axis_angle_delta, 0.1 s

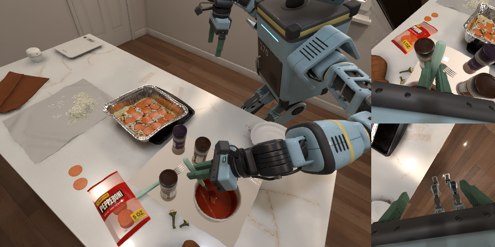R 428 56 229, 0 0 -100, 0 -100 0, 110. L 613 567 134, 74 -23 -63, -40 -91 -13, 12. Camera 705 781 611, -16 -62 -76, -98 17 7

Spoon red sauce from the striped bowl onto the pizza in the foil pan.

right position: 0.0 0.0 0.0
left position: -1.0 -1.4 0.2; rotation: -0.19 -0.26 -0.95 12.7; gripper: 0.0
